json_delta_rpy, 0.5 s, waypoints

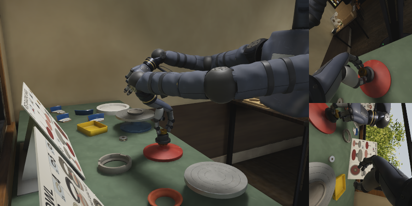R 620 -337 209, 65 -13 -75, 28 96 7, 44, tips 15 17 124, 24 76 125, 6 76 125, -10 41 65, -22 39 59. L 499 -107 98, 0 0 -100, 82 58 0, 30, tips 15 -24 124, 23 -68 125, 6 -69 125, -10 -40 66, -21 -39 60. Base. Camera 644 800 434, -12 -96 -24, -99 12 0

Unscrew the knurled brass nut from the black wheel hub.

{"right": {"position": {"x": 0.0, "y": 0.3, "z": 0.2}, "thumb": {"thumb_x": 0.1, "thumb_y": 0.4, "thumb_z": -0.4}, "index": {"index_x": 0.0, "index_y": 0.7, "index_z": -0.1}, "middle": {"middle_x": 0.0, "middle_y": -0.2, "middle_z": 0.0}, "ring": {"ring_x": 0.0, "ring_y": 0.0, "ring_z": -0.2}, "little": {"little_x": 0.3, "little_y": 0.0, "little_z": -0.7}}, "left": {"position": {"x": 0.9, "y": -0.1, "z": -0.1}, "rotation": {"roll": -0.4, "pitch": 0.0, "yaw": 11.2}, "grip": 0.10, "thumb": {"thumb_x": 0.5, "thumb_y": -8.3, "thumb_z": -1.3}, "index": {"index_x": -0.2, "index_y": 5.9, "index_z": -1.1}, "middle": {"middle_x": 0.0, "middle_y": 5.8, "middle_z": -1.1}, "ring": {"ring_x": -0.1, "ring_y": 0.0, "ring_z": -0.8}, "little": {"little_x": 0.4, "little_y": 0.4, "little_z": -0.5}}}
